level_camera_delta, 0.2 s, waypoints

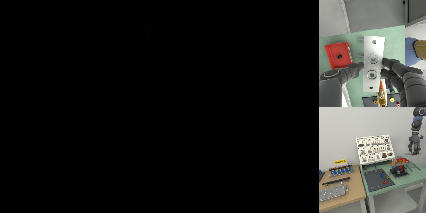R 30 406 340, -2 100 1, -98 -2 -19, 40, tips 0 -32 176, 15 30 178, -15 30 178. Camera 1435, -1 53 85, 100 2 0

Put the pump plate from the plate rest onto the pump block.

R480470540499503500485t500523492i500480494m500481495
